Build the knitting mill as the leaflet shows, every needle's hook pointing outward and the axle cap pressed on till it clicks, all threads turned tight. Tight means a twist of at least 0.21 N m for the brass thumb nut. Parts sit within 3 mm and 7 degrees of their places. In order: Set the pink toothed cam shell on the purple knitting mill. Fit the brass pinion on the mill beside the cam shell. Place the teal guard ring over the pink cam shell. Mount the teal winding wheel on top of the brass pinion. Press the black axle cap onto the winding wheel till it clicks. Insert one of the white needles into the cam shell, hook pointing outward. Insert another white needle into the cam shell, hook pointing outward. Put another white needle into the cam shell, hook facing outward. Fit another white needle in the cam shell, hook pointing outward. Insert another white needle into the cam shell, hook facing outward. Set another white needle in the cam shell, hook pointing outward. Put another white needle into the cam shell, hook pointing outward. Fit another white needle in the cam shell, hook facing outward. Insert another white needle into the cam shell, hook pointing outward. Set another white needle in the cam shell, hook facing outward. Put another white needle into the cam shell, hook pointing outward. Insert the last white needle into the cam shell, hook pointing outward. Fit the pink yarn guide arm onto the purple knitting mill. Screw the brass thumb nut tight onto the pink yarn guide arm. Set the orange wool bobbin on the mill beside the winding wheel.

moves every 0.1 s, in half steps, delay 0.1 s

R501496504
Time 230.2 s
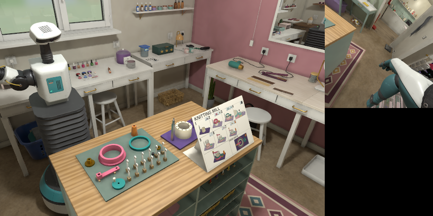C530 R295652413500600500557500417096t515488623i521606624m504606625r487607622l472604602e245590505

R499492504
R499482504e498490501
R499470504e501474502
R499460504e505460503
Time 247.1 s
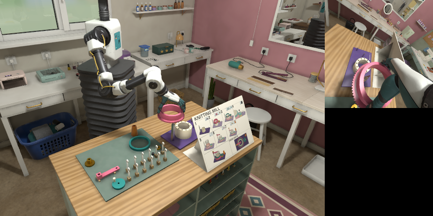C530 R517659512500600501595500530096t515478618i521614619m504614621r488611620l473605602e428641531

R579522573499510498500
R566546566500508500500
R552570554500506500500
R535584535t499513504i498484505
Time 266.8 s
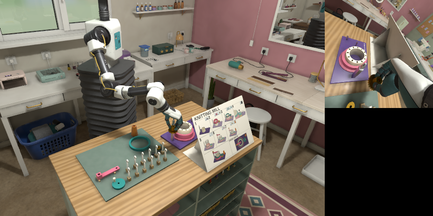C530 R522677503500600500599500515015t515531624i521560625m504563625r488555621l473557609e434643537

R575496574500512500500
R570498578498510501500
R569500580497510499500
R565506582500510500500
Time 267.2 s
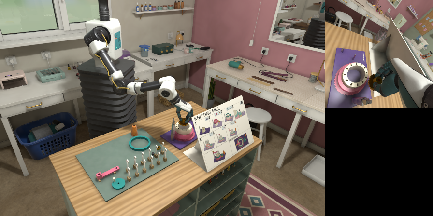C530 R536676518500600500600500508015t515531624i521560625m504563625r488555621l473557609e444645549

R564512584500510500500
R559520582500510500500
R552526580500510500500
R542536568500508500500
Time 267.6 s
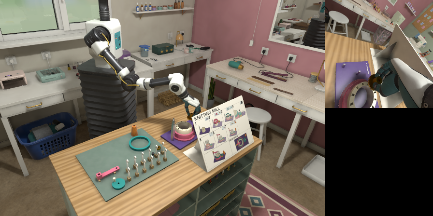C530 R549679536500600500600500500015t515531624i521560625m504563625r488555621l473557609e454645565

R533542554499504498500
R521546533499502498500
R512546517500502500500
R506538504
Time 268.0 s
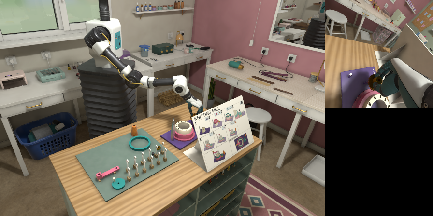C530 R554688547500600500600500497015t515531624i521560625m504563625r488555621l473557609e458644574

R502528499
R501514497
R501506497
hold
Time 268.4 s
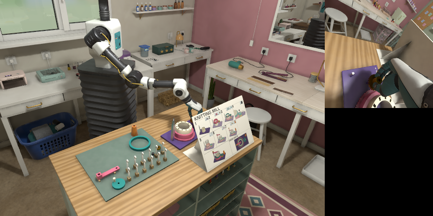C530 R555693548500600500600500496015t515531624i521560625m504563625r488555621l473557609e458644575

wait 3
R504500499
R504498501
hold
hold
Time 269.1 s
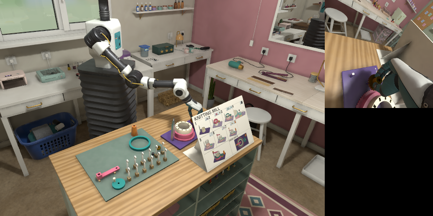C530 R555693548500600500600500496015t515531624i521560625m504563625r488555621l473557609e458644575

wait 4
R503504501501500497500
R502508506501500496500
hold
hold
